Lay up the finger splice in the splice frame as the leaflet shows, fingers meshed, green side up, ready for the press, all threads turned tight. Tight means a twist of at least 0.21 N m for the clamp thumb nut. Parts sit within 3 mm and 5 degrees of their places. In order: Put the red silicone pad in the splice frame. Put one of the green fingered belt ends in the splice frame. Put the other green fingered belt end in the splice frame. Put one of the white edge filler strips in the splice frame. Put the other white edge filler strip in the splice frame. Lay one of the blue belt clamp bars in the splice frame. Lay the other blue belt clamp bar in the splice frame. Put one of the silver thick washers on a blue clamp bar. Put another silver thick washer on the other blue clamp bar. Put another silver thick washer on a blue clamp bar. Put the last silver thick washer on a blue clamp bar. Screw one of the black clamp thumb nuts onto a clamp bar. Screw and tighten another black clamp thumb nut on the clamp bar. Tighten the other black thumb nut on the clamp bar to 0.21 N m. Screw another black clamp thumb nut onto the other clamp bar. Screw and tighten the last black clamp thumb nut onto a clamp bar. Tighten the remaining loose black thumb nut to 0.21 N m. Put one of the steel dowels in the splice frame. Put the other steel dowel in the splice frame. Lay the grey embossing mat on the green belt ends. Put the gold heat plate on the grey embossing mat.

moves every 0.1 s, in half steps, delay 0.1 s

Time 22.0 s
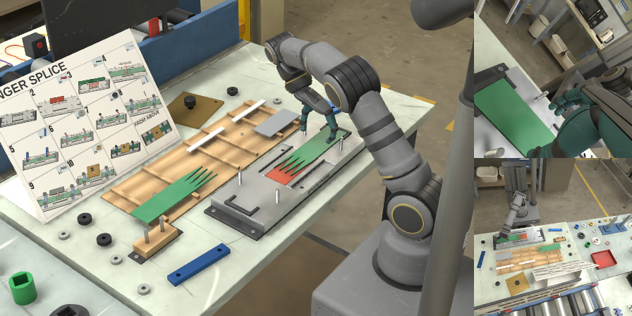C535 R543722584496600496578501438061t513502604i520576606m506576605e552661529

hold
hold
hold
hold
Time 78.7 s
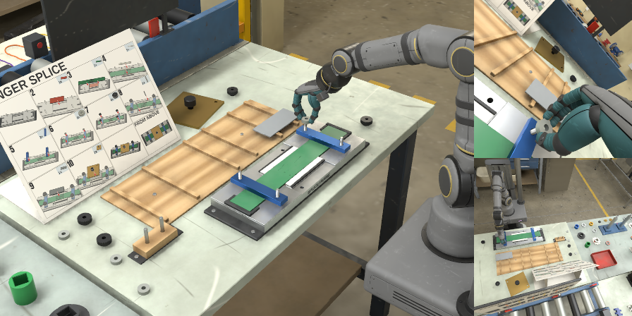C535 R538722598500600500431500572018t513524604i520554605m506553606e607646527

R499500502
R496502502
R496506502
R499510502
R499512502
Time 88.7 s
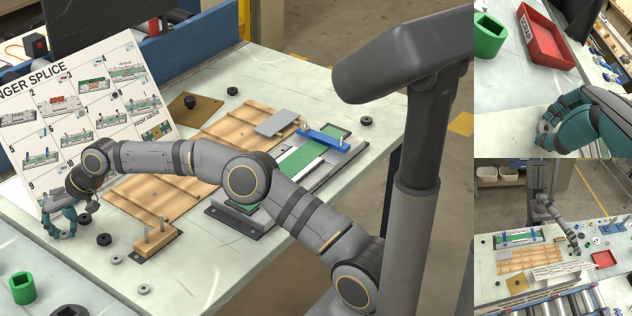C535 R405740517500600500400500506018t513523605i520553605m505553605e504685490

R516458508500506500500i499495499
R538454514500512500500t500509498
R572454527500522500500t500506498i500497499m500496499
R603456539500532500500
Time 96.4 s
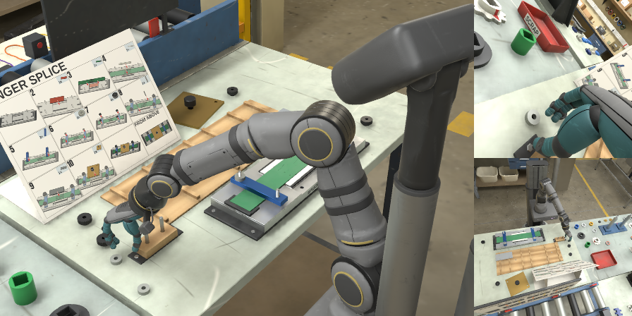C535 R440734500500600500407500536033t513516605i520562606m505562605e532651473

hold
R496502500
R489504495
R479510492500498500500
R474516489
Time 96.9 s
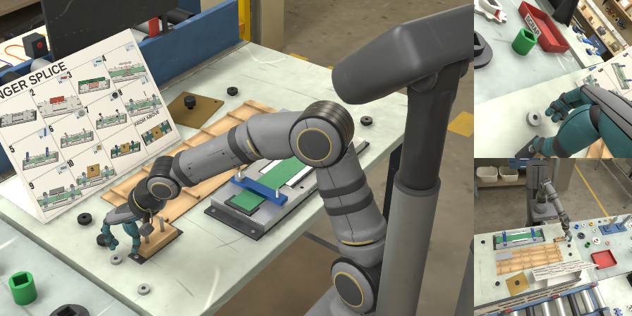C535 R439735500500600500407500535033t513516605i520562606m505562605e532652473

R476520490
R484522492t500503500i500496500m500497500
R490522497t500505500i500493500m500495500
R497520498m500495500
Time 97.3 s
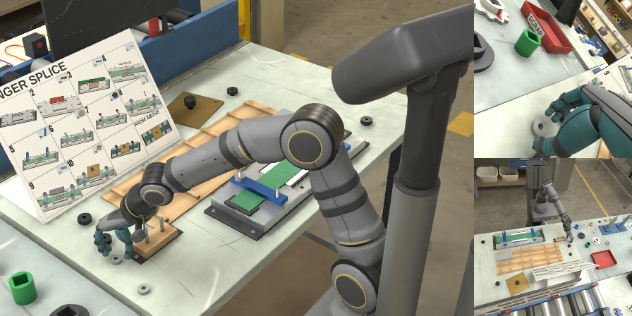C535 R436738498500600500406500535032t513517605i520561606m505562605e528653474

R500514500t500505500i500493500m500495500
R500508500t500504500i500493500m500495500
Rt500504500i500493500m500495500
Rt500499500i500498499m500495500
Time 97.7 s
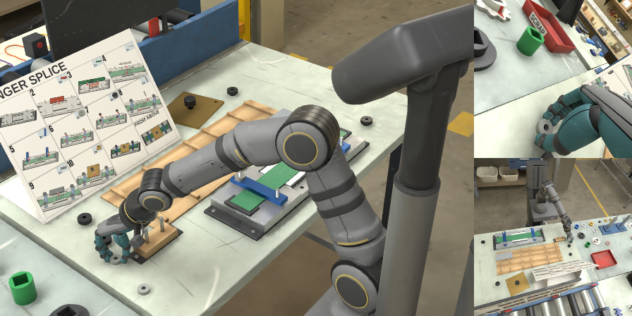C535 R435740498500600500406500535020t513522605i520554606m505555605e527654474

Rm500494500
Rt500506498i499494498m500499499
R502500501t501511497i499492498m500498498
R501486503t501513497
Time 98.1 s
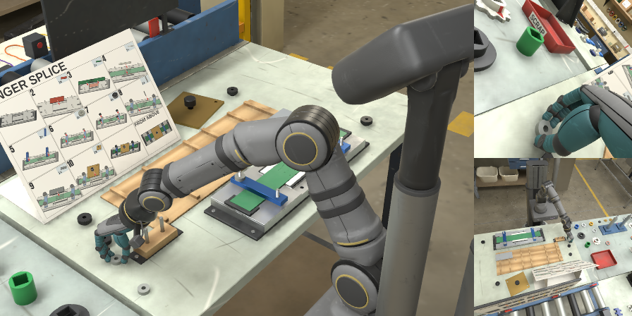C535 R435740498500600500406500535018t513521605i520551606m506552605e526654474

R502466504t501511498i499495499
R508440507500502500500t501509498
R520420510500506500500t501507499i499495499
R541412520500512500500
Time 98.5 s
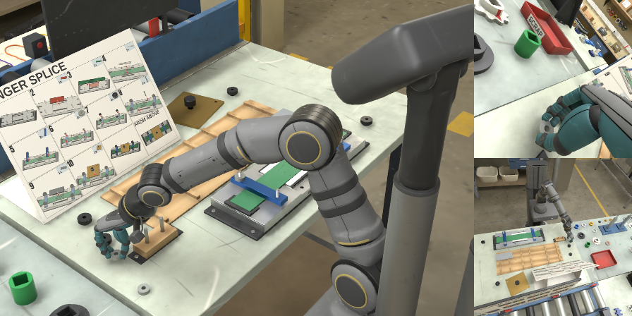C535 R435736498500600500406500535017t512523604i520551606m506553605e528653473

R566414530500518500500
R593428543500524500500
R613440552500530500500t501508498
R626456558500536500500t501509498
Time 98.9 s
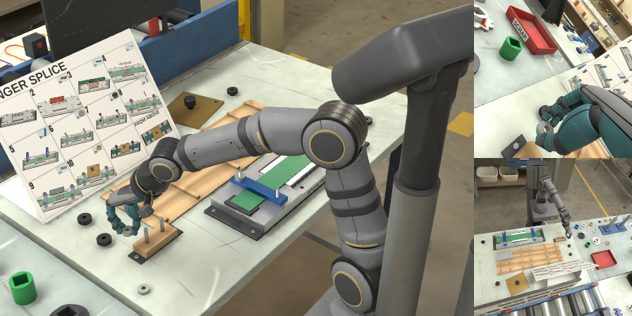C535 R446721503499600500410499544017t512522605i520550606m506553605e541647464

R634470560500538500500t502510498i499494498m499496499
R638482562499538497500
R641492564499538497500
R641498564499540497500
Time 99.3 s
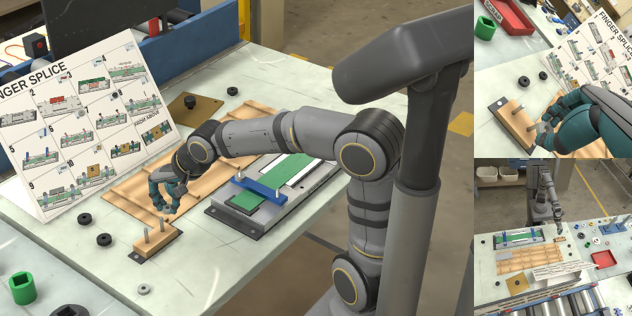C535 R467717512499600501421499561016t513523605i520550606m505553605e550645452

R641502564498540499500
R640504566500540500500
R640506566500540500500
R639508563501538498500
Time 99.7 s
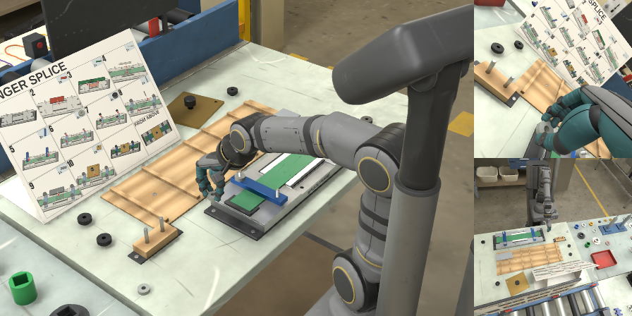C535 R486717520499600500434499575016t513523605i520550606m505552605e555646446

R638510562499538497500
R625514557499534497500
R604518549498530499500
R573520535500520500500
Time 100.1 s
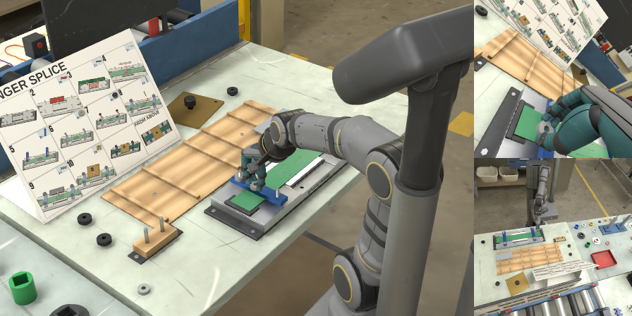C535 R508718529499600500450500587016t513523605i520550606m505552605e557647441

R543522521501512498500
R520516510501506498500
Rt501507498i499496499m500498499
hold
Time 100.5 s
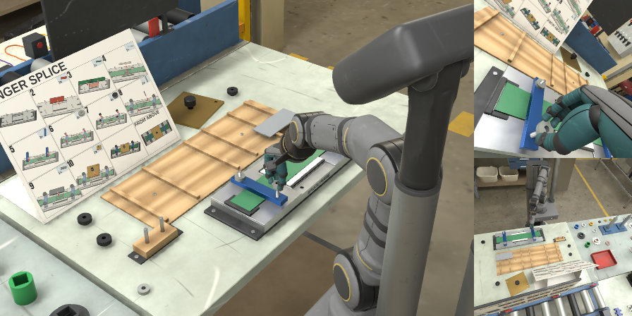C535 R517721533500600500458500591016t513523605i520550606m505553605e557646442

hold
hold
hold
hold
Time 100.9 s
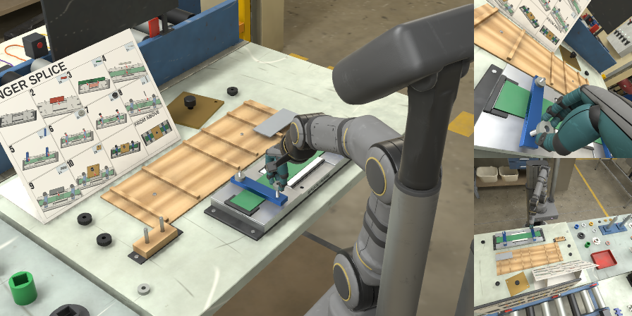C535 R518722533500600501459500591017t513523604i520551606m505553605e557646442

R499500502
hold
R499502502
hold
hold
R499500502
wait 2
R499500502
R497502501
R496506502
R497510501
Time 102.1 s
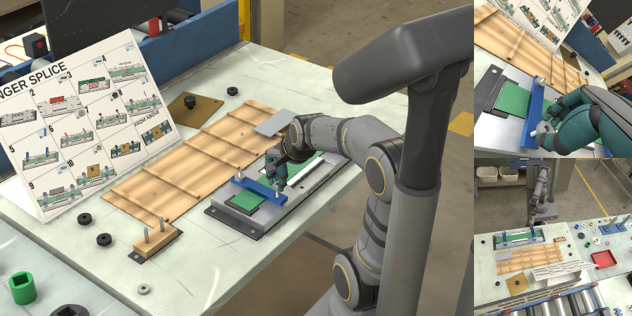C535 R517722533500600501459500591017t513523604i520551606m505553605e557646443

R497514501
R499514502
R499514502
R499514502
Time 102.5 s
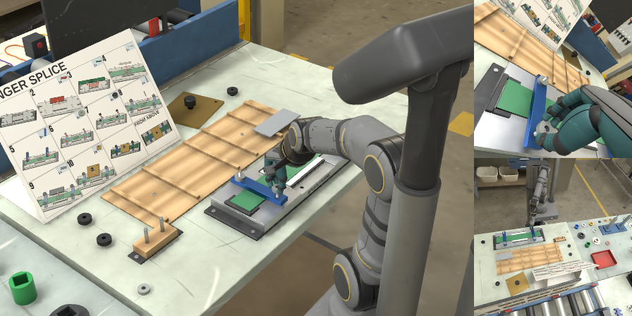C535 R517724533500600501459500591017t513523604i520551606m505553605e556646443

R499514502
R499514502t500507499
R499514502
R499514502
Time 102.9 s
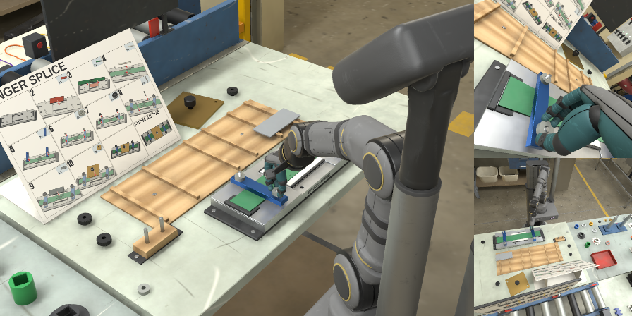C535 R517726533500600500459500591017t512522605i520550606m505553605e556646445

R500512500
hold
hold
hold
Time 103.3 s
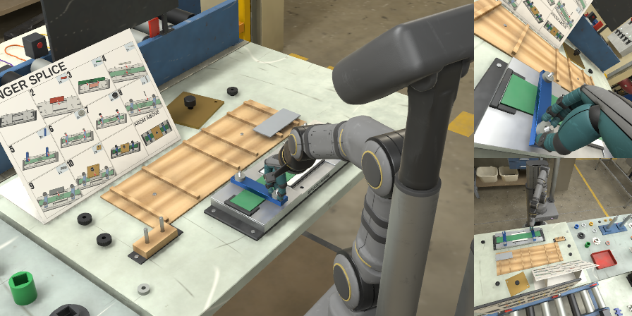C535 R517728533500600501459499591017t512522605i520550606m505553605e556646445

hold
Rt500504499i500498499m500499499
Rt500499500i500499500m500499500
Ri500501500m500501500
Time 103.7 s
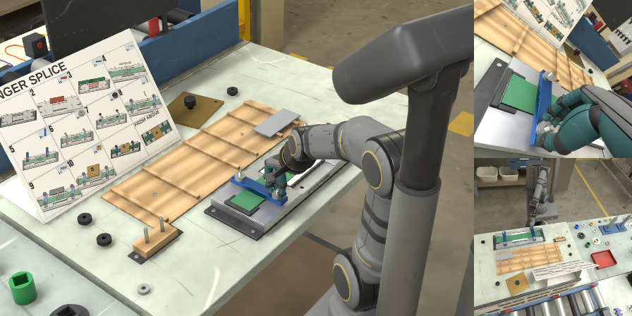C535 R517728533500600501459500591018t512522605i521551606m505553605e556646445

Rt500498500i500502500m500502500
Rt500498500i500503500m500503500
Rt500497500i500503500m500503500
Ri500504500
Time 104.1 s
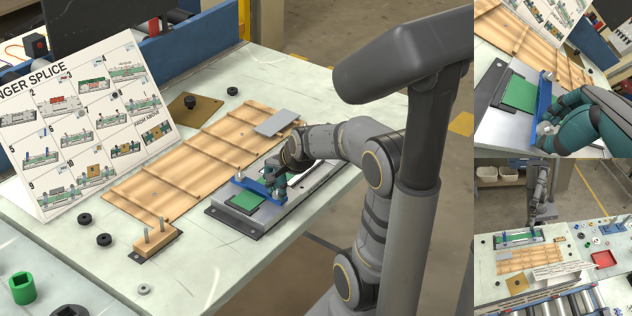C535 R517728533500600501459500591022t512520605i520553606m505556605e556646445

Rt501500500
hold
Ri499504500
R499492502t500498500i499506499m500504500
R499478502t500497500i500506499m500505500
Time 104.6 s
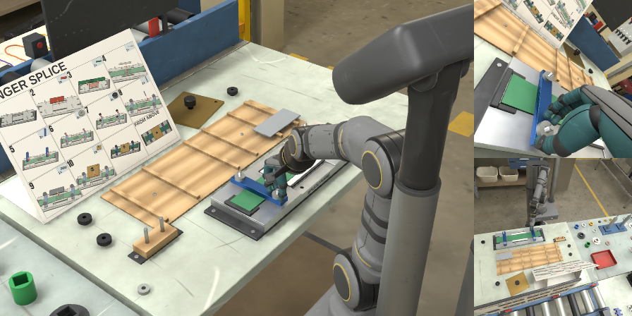C535 R517728533500600500459500591026t512519605i520558606m505557605e556646445

R496466500
R490464494500496500500
R471470478500488500500
R445482455498478499500
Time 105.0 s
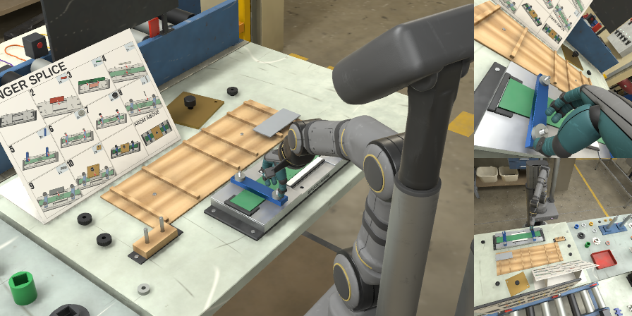C535 R516723533500600501458499591033t512516605i520563605m505562605e557646442

R421492433498466499500
R402502415498458499500i500499500e512504484
R392508404499454502500e510502492
R387514401499452502500
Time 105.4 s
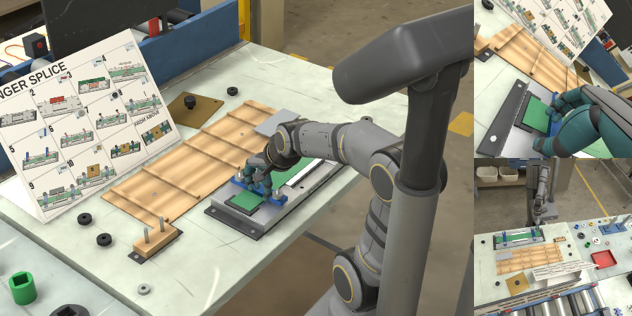C535 R506722524501600500445500584034t512516605i520563605m505562605e558647440

R384516397499450502500
R385518397499450502500
R385520397497450501500
R383520399497450501500
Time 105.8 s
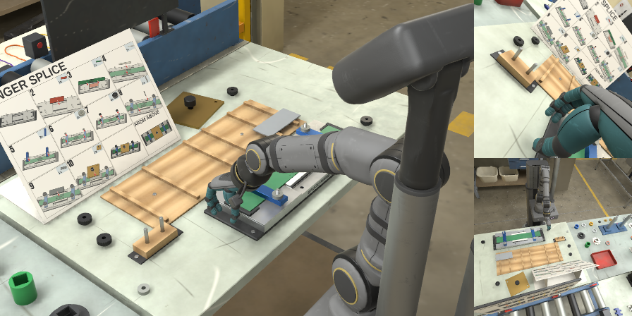C535 R488724509500600500425500566034t512516605i520562605m505562605e559647441

R382522398497450501500
R383524396499450502500
R389526402499452502500
R400530411499456502500
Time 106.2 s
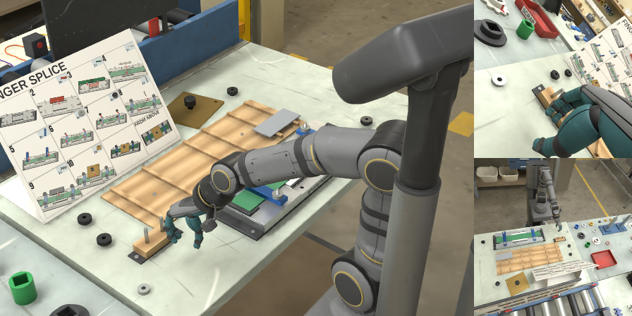C535 R469727493501600500410501544034t512516605i520562605m505562605e554645449

R420530431499466502500
R448530455499478502500
R471524475
hold
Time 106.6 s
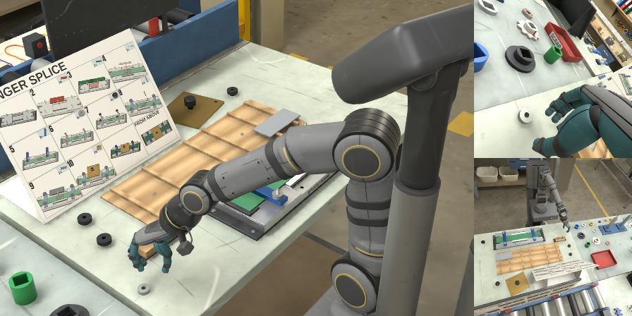C535 R455733481501600500403501524034t512516605i520562605m505562605e545646457

R495506497499498502500
hold
hold
hold
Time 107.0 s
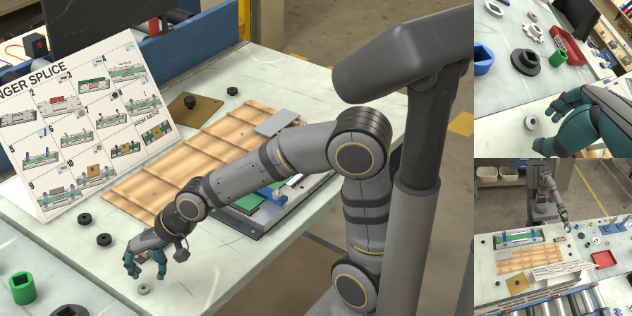C535 R454734480500600500403500523034t512516605i520562605m505562605e544646458

hold
R496502500
R493506496
R487512490
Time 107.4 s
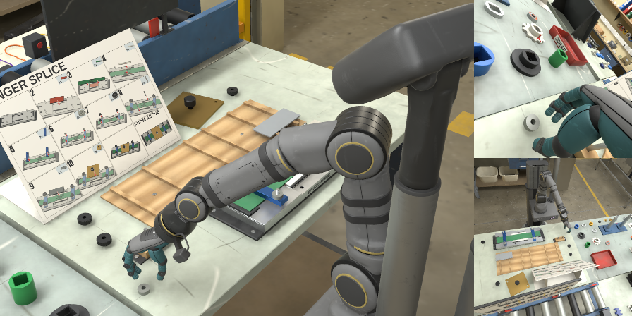C535 R453734480500600500403500523034t512516605i520562605m505562605e543646458

R486518485
R488522486
R492526490t500504500i500498500m500497500
R496524495t500506500i500496500m500495500
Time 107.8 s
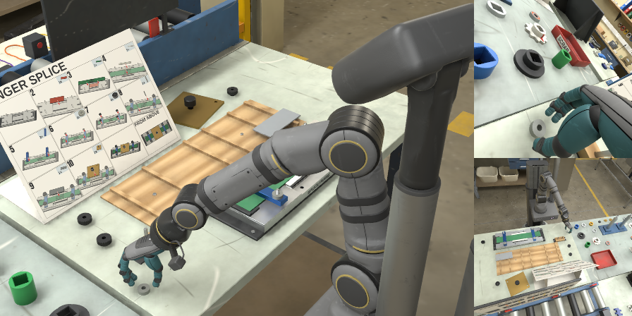C535 R452737478500600500403500523033t512516605i520562605m505562605e541646460

R498520499t500506500i500496500
R500512500t500506500i500496500m500495500
Rt500505500i500496500m500495500
Rt500505500i500496500m500495500
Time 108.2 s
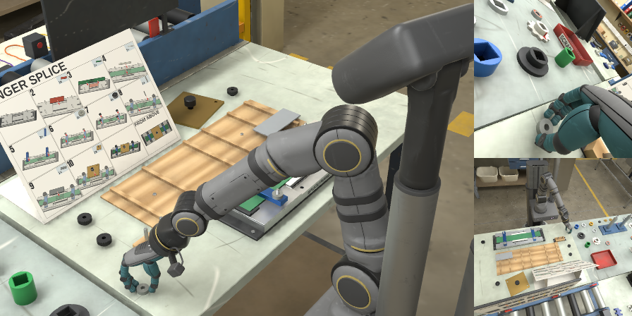C535 R451740477500600500403500523022t512522605i520557605m505556605e539647461

Ri500496500m500499499
Rt500502499i500495500m500500499
Rt501504499i500499500m500499499
R501502503t501508498i499499499m500496499
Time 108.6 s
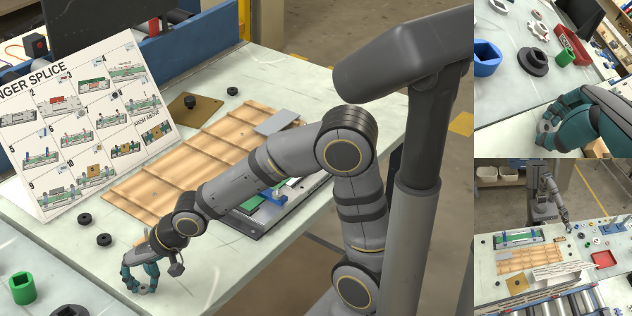C535 R451740477500600500403500523019t512523605i521553606m505555605e539647461

R501488503t501513497i499498499m500494499
R501470505i499497499m500495499
R507456519500506500500t501509498
R519448537500510500500t501507498m500495498
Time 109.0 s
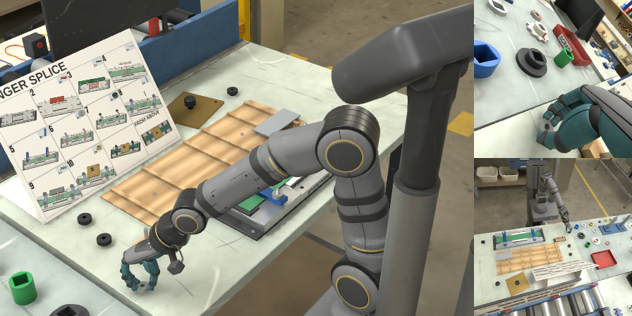C535 R451738478500600500403500523017t512525605i520554605m505555606e540646460

R540450569500520500500
R559452596500528500500t500507498
R572460616500536500500
R579466628500538500500
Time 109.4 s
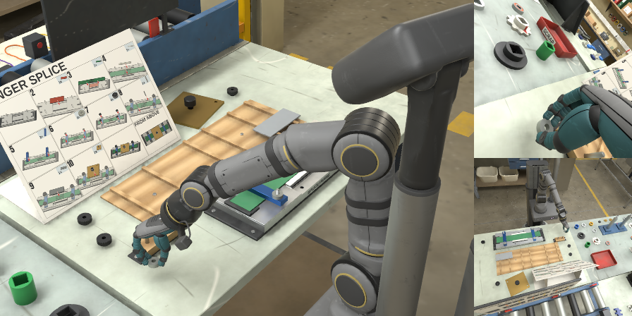C535 R458730488500600500406500534017t513525605i520554605m505554605e546645456

R585472631500540500500t500509498
R587476630500540500500m500495498
R590480629500542500500t500510498
R593482629501542498500i500496499
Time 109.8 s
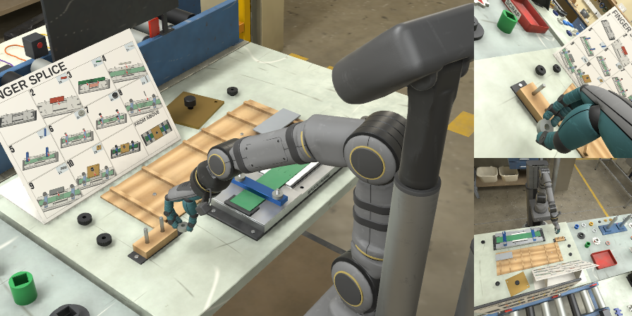C535 R473725510499600499417500556017t513525605i520554605m505554605e551645453

R597484626501542498500
R600486624501542498500
R605488620500542500500
R606490618500542500500
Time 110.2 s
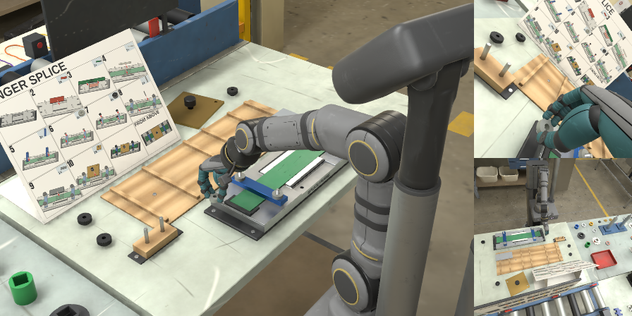C535 R489723530499600500432500573017t512525605i521554605m505555605e552645455

R611490614501542498500
R613490611501542498500
R618490606501542498500
R620492603501542498500
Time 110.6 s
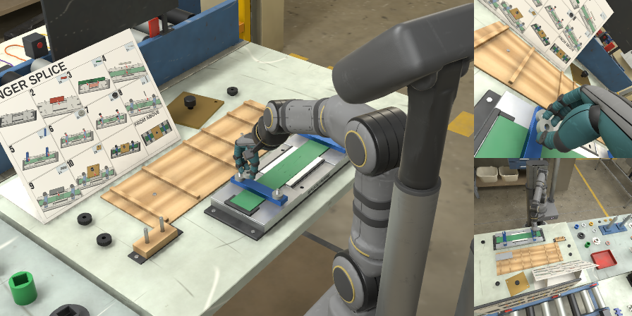C535 R505721545500600499448500585017t512525605i521554605m505555605e551645458

R621492601500542500500
R625492599500542500500
R627494596501542498500
R629494592501542498500
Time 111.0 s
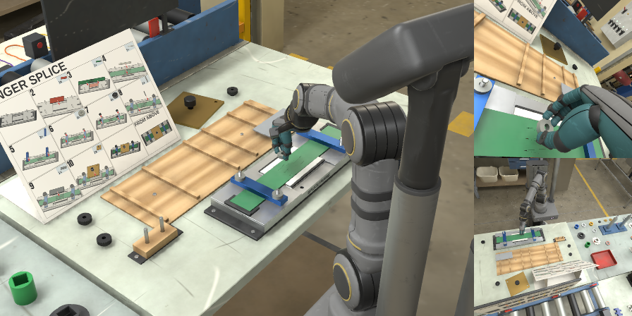C535 R524720561499600499468501595017t512525605i521554605m505555605e551646464

R631496589501542498500
R630498586501542498500
R619502577501538498500
R602506567501532498500
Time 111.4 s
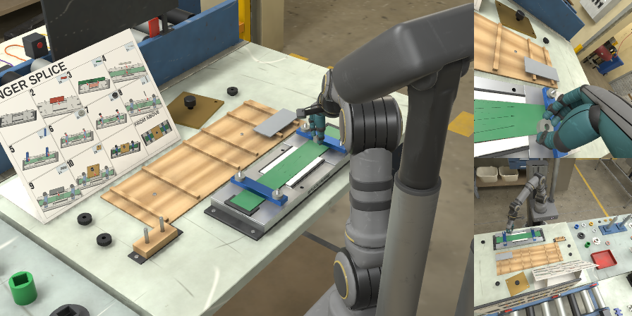C535 R548720576500600499493501600017t512525605i521554605m505555605e550648475

R573512546501522498500e510516541
R544516527
R521512512502506501500t500508498
Rt500507498i499497499m500496499
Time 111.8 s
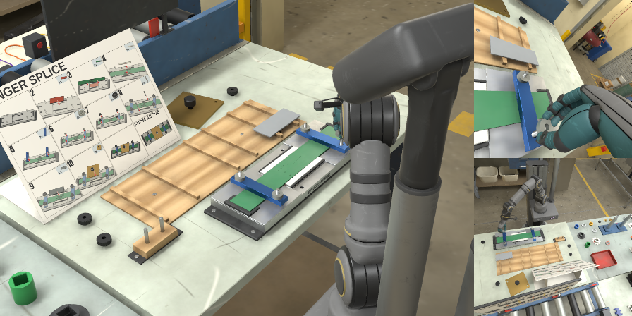C535 R557721581500600499503501600017t512525605i521554605m505555605e551650480

hold
hold
Rt501507498
hold
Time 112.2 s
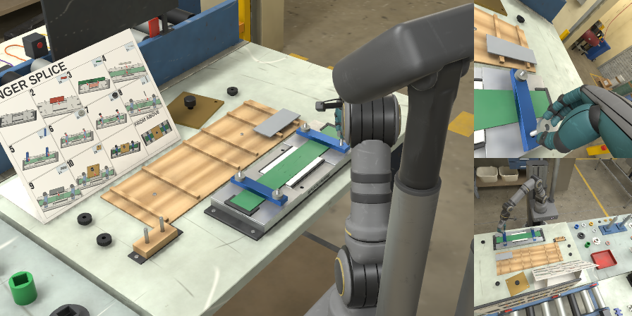C535 R558722581499600500504500600017t512525605i520554605m505555606e552651481

R499500502
R499502502
R498506499501500498500
R498510499
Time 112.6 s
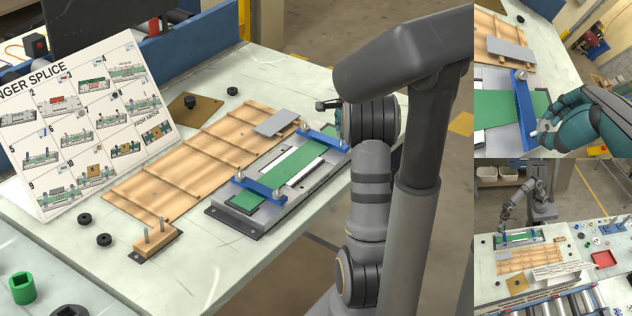C535 R558722582499600500503500600017t512525605i520554605m505555606e552651481

R498512499
R500512500
R500514500
R500514500
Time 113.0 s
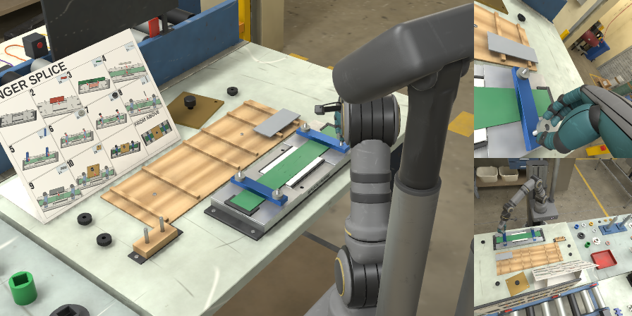C535 R558724581500600500503500600017t512524605i520554605m505555606e552651481

R500516500
R499514502
R499514502
R499514502
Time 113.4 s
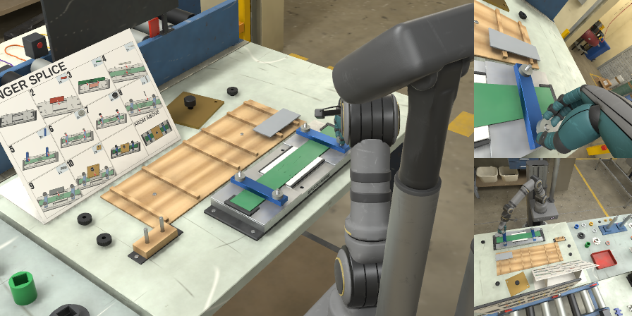C535 R558726581500600500503500600017t512524605i520554605m505554606e552651482

R500514500
hold
hold
hold
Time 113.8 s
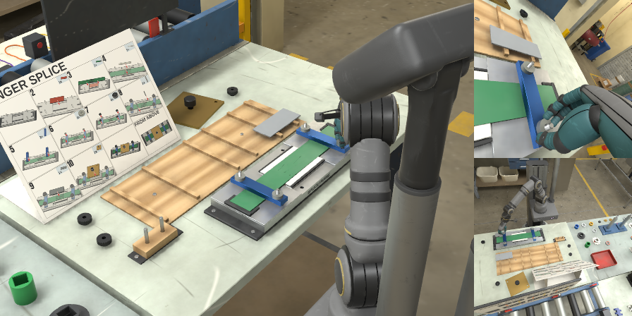C535 R558728581500600500503500600017t513524605i520553605m505554606e552651483

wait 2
Rt500504499i500499500m500498499
Rt500499500i500499500m500499500
Ri500501500m500501500
Rt500498500i500502500m500502500
Rt500498500i500503500m500503500
Rt500497500i500503500m500503500
Ri500501500
hold
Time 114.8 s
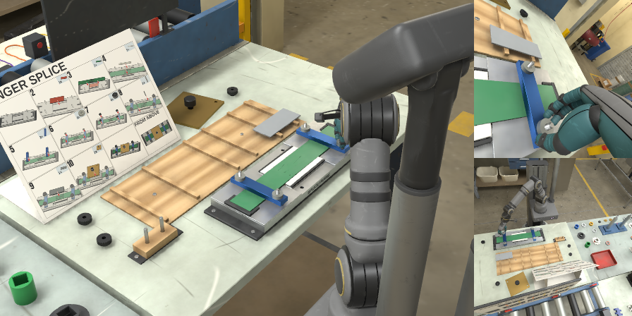C535 R558728581500600500504500600025t512521605i520557605m505558606e552651483

R499494502t501493500i500504500m500504500
R499480502t501489500i500510500m500508500
R489466498500498500500t500492500
R474458493500492500500t500497500i500505500m500504500
R443460486500484500500
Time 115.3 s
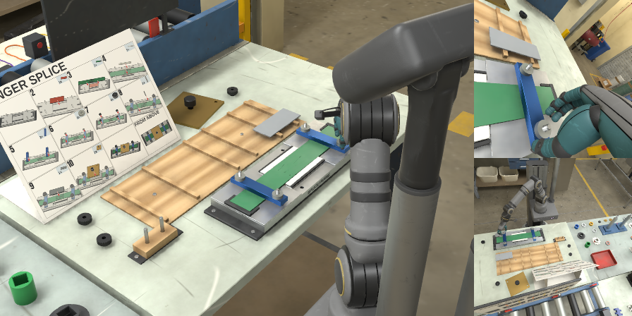C535 R557726581500600500503500600040t513512605i520565605m505565606e552651482

R409466477500474500500
R379474469500466500500
R360484462498460499500
R353492458498456499500
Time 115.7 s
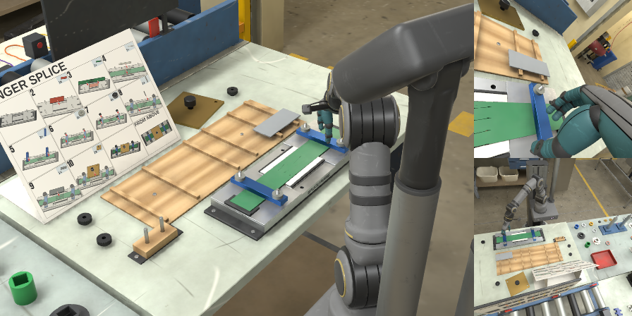C535 R545720579500600501492499600041t513512605i520566605m505566606e551649478

R349498455498456499500
R349502455499456502500
R348504454499456502500
R349508453499456502500
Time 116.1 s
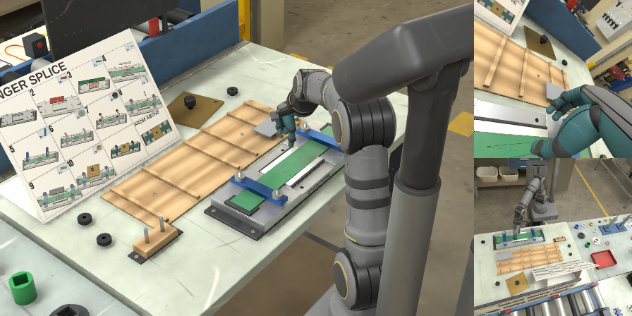C535 R522719572501600500469500595041t513512605i520566605m505566606e548649475

R350508451499456502500
R351510449500456500500
R353512446500456500500
R354514444500456500500
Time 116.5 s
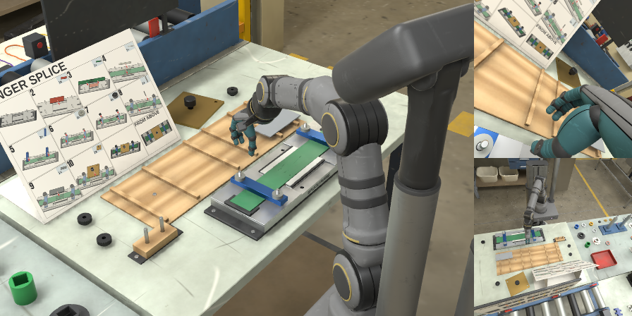C535 R498721565500600500447500585041t513512605i520566605m505566606e544649477

R355512442499456502500
R353512441499456502500
R354514440499454502500
R355516438499456502500
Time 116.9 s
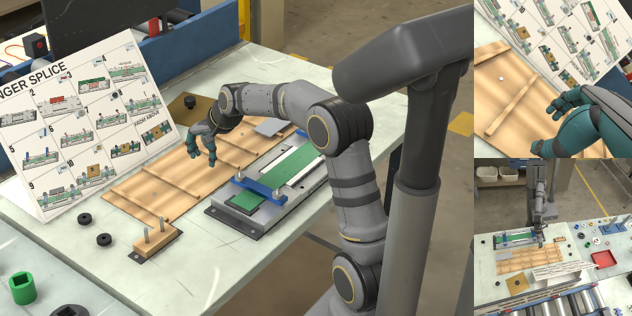C535 R472723556501600500426501567041t513512605i520566605m505566606e537653482

R358516437501456503500
R360516434499456502500
R359516431499456502500
R359518431499456502500
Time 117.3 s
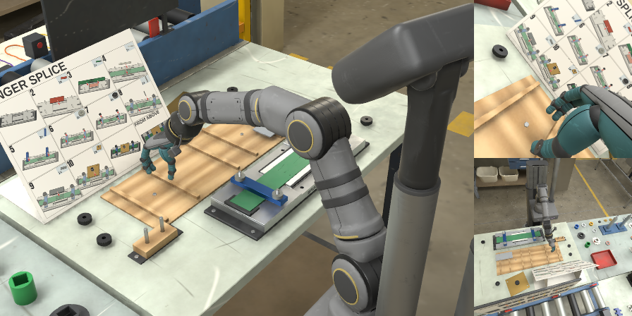C535 R451725548501600500413501550041t513512605i520566605m505566606e530657485

R359520431502456501500
R367522434502458501500
R382524440501462503500
R410524452499472502500
